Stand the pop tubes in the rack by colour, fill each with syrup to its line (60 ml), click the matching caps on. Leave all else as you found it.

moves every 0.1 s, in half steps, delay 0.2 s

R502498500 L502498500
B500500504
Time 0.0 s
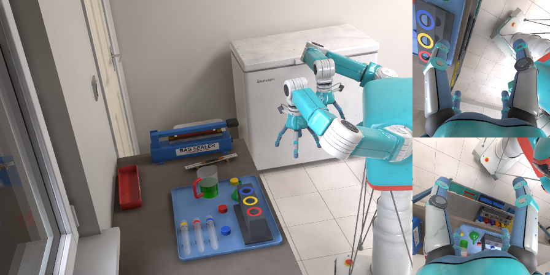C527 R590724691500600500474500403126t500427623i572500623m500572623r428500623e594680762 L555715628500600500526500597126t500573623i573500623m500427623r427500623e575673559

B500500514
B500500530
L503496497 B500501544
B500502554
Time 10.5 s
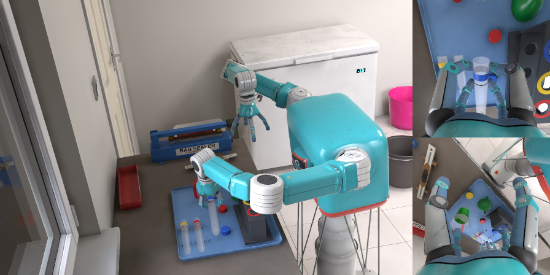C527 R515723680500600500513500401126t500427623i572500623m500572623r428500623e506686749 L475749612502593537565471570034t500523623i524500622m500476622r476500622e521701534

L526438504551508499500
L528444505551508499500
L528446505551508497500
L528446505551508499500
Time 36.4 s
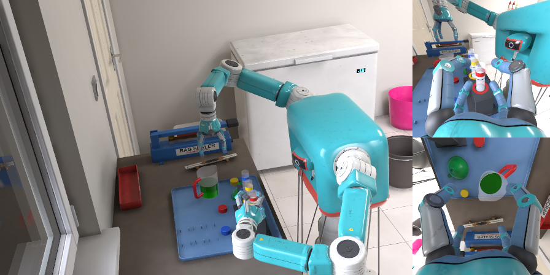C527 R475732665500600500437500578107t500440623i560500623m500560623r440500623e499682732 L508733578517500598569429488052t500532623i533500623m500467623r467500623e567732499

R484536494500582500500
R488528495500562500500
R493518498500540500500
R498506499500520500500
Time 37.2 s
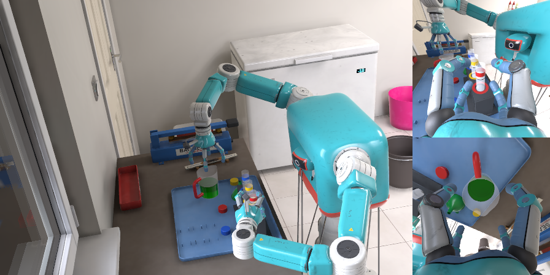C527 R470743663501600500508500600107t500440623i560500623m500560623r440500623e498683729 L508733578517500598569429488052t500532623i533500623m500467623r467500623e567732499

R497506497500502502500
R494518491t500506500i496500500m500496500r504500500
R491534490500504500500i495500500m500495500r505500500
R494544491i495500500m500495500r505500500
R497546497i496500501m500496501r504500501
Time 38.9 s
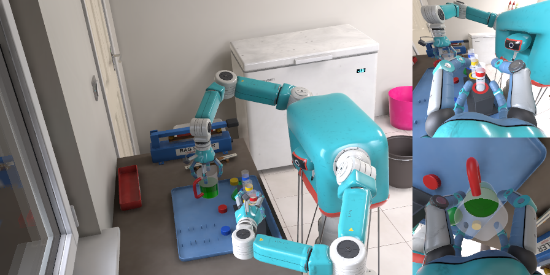C527 R468758661500600500511500599076t500457623i544500623m500545623r454500623e495690727 L508733578517500598569429488052t500532623i533500623m500467623r467500623e567732499

R502488500 L498498499499500496500m500496500r496500500
R502478500500498500500r528500494 L495500495497498488500
R504462499498490500500t500518496i472500493 L492502492497496480500
R508446498498480500500 L487504489498494474500
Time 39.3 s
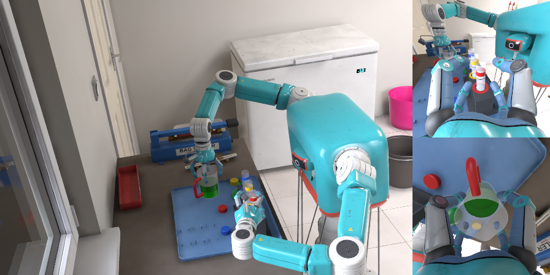C527 R468757661500600501510499599073t500458623i543500623m500544623r455500623e495690727 L507733578517500598568427488057t500536624i536500623m500465623r465500623e566732499

R518430498500468500500 L484504487496492468500
R526420496500458502500 L484504485494492467500
R539416492500450502500 L484504485494494467500
R549418492500444500500 L483504488496494466500
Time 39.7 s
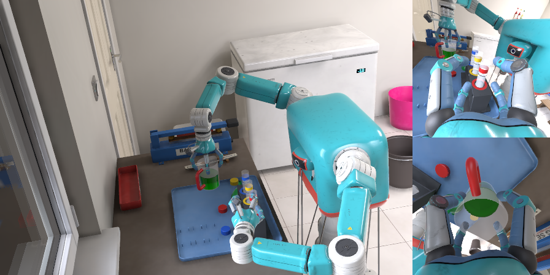C527 R471743660500600500487500599073t500458623i543500623m500544623r455500623e497684728 L503735575512500599548413494059t500536624i537500623m500463623r463500623e566730499

R561430489500442500500 L483504488496492466500e494484500
R569442487500442500500 L483504488494492468500
R579456484502442500500 L485506489494494468500
R584468483502442500500e508480490 L484508494496494466500
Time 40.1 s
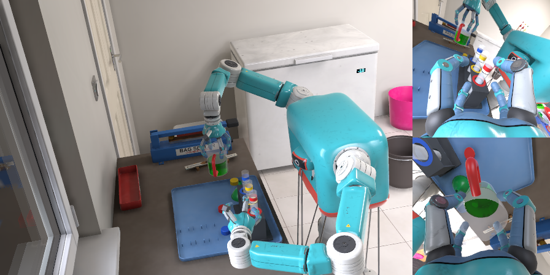C527 R482730658500600500451500587073t500458623i543500623m500544623r455500623e499679728 L499736572508501600527404499059t500536624i537500623m500463623r463500623e565728499

R587478478500442500500e507480486 L484512504496492466500
R591486475500442498500 L487516516494492467500
R589492467497442497500 L490520527494494467500
R580498459495444495500 L489524532496494466500
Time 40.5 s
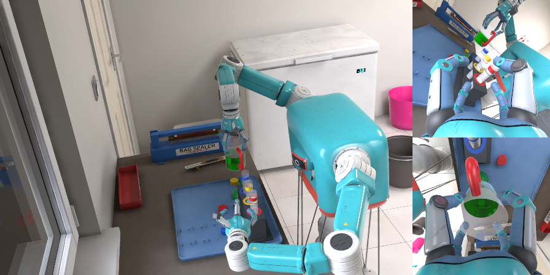C527 R500724654500600500418500557073t500458623i543500623m500544623r455500623e501674726 L495739572503503600501400503059t500536624i537500623m500463623r463500623e564726499

R572502449491444490500 L488524534496492466500
R565506440489444482500 L488524534494492468500
R552508437484446477500 L490524535494492468500
R536510437482450476500 L490524533494492467500
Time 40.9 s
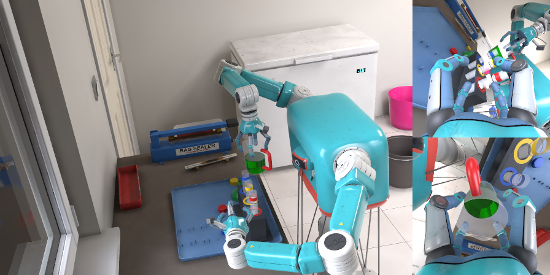C527 R519725642509600496401509511073t500458623i543500623m500544623r455500623e498676714 L492746580499507600472404507059t500536624i537500623m500463623r463500623e560727501

R517508436479460474500i472499492m501472493r528499493 L488524534496494466500
R505506437481470472500i472499492m501472493r528499493 L488524536496494466500e476494510
R497506445483482475500i472499492m501472493r528499493 L491522539494494468500
R495504456486490479500i472499492m501472493r528499493 L494518543495494470500
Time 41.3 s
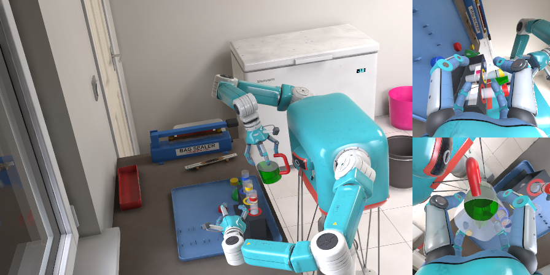C527 R524728627531594488407527477073t500458623i543500623m500544623r455500623e494688704 L490752588497512599448415508059t500536624i537500623m500463623r463500623e555727503

R496500468492496484500i472499492m501472493r528499493 L500514548496494474500
R497500478495500489500i472499492m502472493r528499493 L502510547497494480500
Ri472499492m502472493r528499493 L503506538499496486500
Ri472499492m502472493r528499493 L502502526498498490500
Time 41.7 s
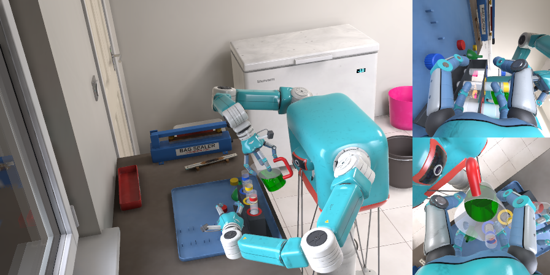C527 R523729620542589483412537471073t500458623i543500623m500544623r455500623e493694700 L489756596495516599433426509059t500536624i537500623m500463623r463500623e551727505

Ri472499492m502472493r528499493 L503498514
Ri472499492m502472493r528499493
Ri472499492m502472493r528499493
Ri472499492m502472493r528499493
